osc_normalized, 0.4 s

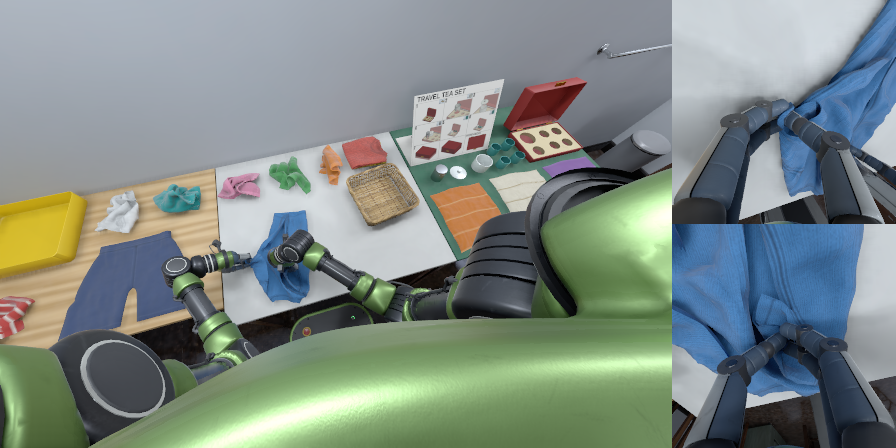R 361 94 814, 0 0 -100, -24 -97 0, 0, tips 0 -6 146, 12 4 148, -12 5 147. L 427 243 808, 17 -37 -91, 14 -91 39, 0, tips 0 4 145, 12 -4 147, -12 -4 147. Base. Camera 92 -16 1658, 42 -12 -90, -27 -96 0

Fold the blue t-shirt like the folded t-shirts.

[0.001, -0.020, 0.094, 0.000, 0.000, 0.000, 1.00, 0.000, 0.009, -0.010, 0.000, -0.010, -0.007, 0.000, -0.010, -0.005, 0.000, 0.000, 0.000, 0.000, 0.000, 0.000, 1.00, 0.000, 0.000, 0.000, 0.000, 0.000, 0.000, 0.000, 0.000, 0.000, 0.000, 0.000, 0.000]
